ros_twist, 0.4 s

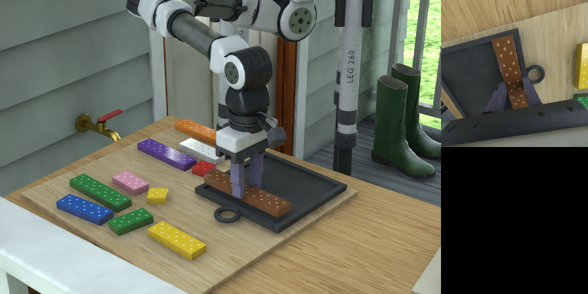R 754 -36 58, 1 0 -100, 81 -58 1, 35. Camera 1885 87 720, -88 -13 -46, -14 99 -1

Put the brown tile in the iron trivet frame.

twist: {linear: {x: 0.001, y: 0.001, z: -0.010}, angular: {x: 0.00, y: 0.00, z: 0.00}}
gripper: {position: 0.024}
